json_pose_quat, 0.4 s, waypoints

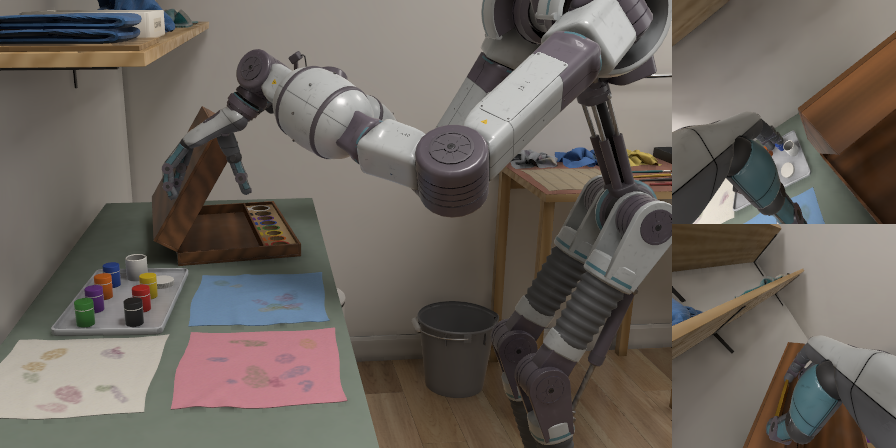R 775 -162 287, 91 12 -40, 14 -99 1, 42, tips 22 14 153, 21 98 154, 8 55 79. L 809 111 188, 0 0 -100, -100 0 0, 119, tips 22 14 152, 30 -130 154, 6 -130 154. Base. Camera 712 1601 553, -10 -95 -29, -99 11 0
{"right": {"position": [0.775, -0.162, 0.287], "rotation": [0.034, -0.834, -0.059, -0.548], "gripper": 0.042, "thumb": [0.022, 0.014, 0.153], "index": [0.021, 0.098, 0.154], "middle": [0.008, 0.055, 0.079]}, "left": {"position": [0.809, 0.111, 0.188], "rotation": [0.000, 0.707, -0.707, 0.000], "gripper": 0.119, "thumb": [0.022, 0.014, 0.152], "index": [0.030, -0.130, 0.154], "middle": [0.006, -0.130, 0.154]}, "base": [0.000, 0.000, 0.000]}

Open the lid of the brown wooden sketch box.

{"right": {"position": [0.792, -0.159, 0.293], "rotation": [0.035, -0.834, -0.058, -0.548], "gripper": 0.027, "thumb": [0.023, 0.042, 0.149], "index": [0.025, 0.070, 0.150]}, "left": {"position": [0.809, 0.111, 0.189]}, "base": [0.000, 0.000, -0.001]}
